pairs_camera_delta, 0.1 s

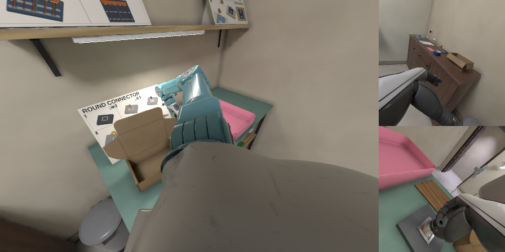R -52 -11 768, 0 77 64, 76 41 -50, 18, tips 14 31 123, 24 64 125, 6 65 125. L -350 483 70, -31 -10 94, 90 -36 26, 96, tips 15 12 123, 21 -106 124, 4 -106 125. Base. Head -86 39. Camera 564, 0 -77 -63

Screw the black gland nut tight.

R: position x=+1 y=+3 z=+1 rotation rx=+0.0 ry=+20.9 rz=+17.1 grip=-15 thumb thumb_x=+4 thumb_y=+22 thumb_z=-8 index index_x=-2 index_y=-12 index_z=-4 middle middle_x=+0 middle_y=-12 middle_z=-4 | L: position x=+0 y=+0 z=+0 | base forward=+0 left=+0 turn_left=+0.0
